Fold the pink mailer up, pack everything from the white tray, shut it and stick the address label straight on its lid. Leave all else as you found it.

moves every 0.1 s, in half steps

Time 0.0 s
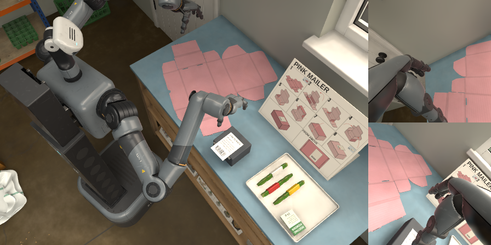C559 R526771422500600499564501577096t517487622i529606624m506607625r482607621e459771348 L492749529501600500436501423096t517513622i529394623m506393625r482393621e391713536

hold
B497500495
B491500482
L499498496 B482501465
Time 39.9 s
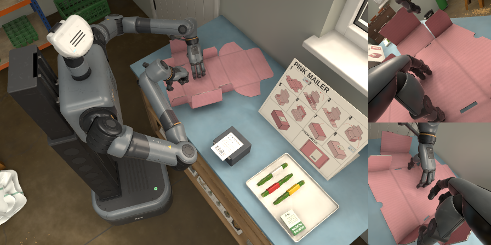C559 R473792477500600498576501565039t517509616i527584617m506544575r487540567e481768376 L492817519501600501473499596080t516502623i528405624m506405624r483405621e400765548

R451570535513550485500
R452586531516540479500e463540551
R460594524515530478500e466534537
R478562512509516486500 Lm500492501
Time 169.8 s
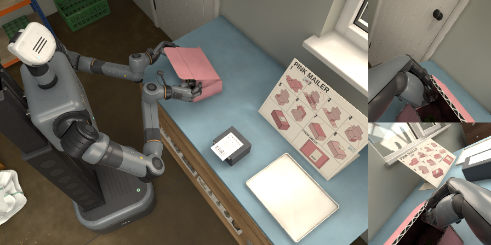C559 R496792474562535570575500434003t518536624i524556626m506554625r486543556e449782371 L474792528594535501502499400002t517465623i524445625m506447624r486457556e344789516

Rt500498499i500501499m500502499 Li500499499m500498499
Rt500497499i500501499m500503499 Lt500503500i500499500m500497500
Rt499492500i501511500m500509500r500499503 Lt500508500i501490499m500490500r500501503
Rt499488500i502516499m500513501r500499505 Lt500513500i502484499m500482500r500501505
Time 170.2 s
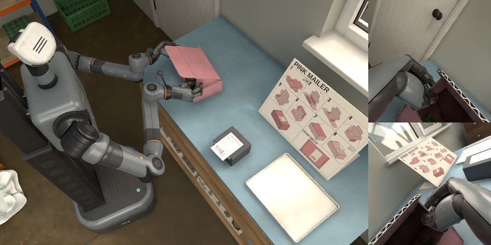C559 R496792475561535571576501435014t518531624i525563626m506560624r486543557e449782371 L474792527594535501501499400013t517470623i525439625m506440623r487458558e343789516

R500502500500500500500i501515498m500512501r500499505 Lt500516500i502481498m500480500r500501505
Ri501506499r500499505 Lt500518500i502481500m500481501r500501505
Rt500498500i500499500r500499505 Lt500519500i502483501m500483501r500501505
Rr500499504 Lt500519500i502484501m500483501r500501504
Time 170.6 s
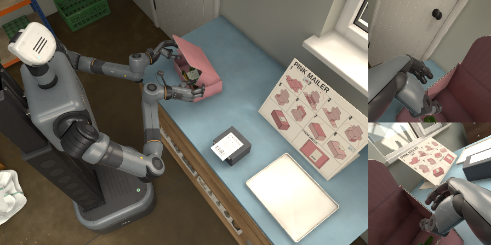C559 R496792475561535571576501435031t517523624i526572625m506570625r487541564e449782371 L474792527594535501501499400058t517491624i527415625m506416624r487459564e344789516

Rr500499503 Lt500514500i501487500m500486500r500501503
Rr500499502
hold
hold
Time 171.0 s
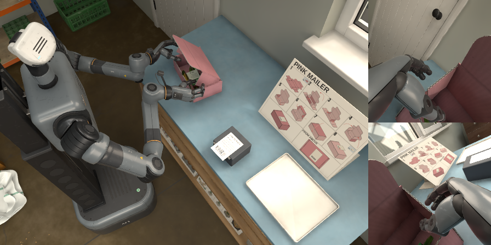C559 R496792475561535571576501435031t517523624i526570625m506570625r487540567e449782371 L474792527594535501501499400080t517502624i528405624m506405624r487460566e344789516

R492494491e490508493 L489494500e488506490
R475486471e468524475 L463486499e461510473
R459476462493500498500e453534473 L442476500507502507500
R447470473479500495500e452534493 L433470502523504525500
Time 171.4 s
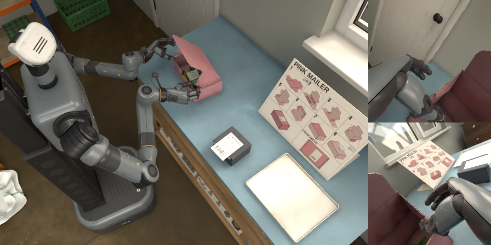C559 R490789469561538569576497435031t517523624i526570625m506570625r487540567e443787367 L465789527592540501500504400080t517502624i528405624m506405624r487460566e337789514

R448468489469500493500e467526515 L440474507537506536500
R451468497465500495500 L456484514543512539500
R453468500465498495500 L471488516544518538500
R456464503466496493500 L482490519544522535500
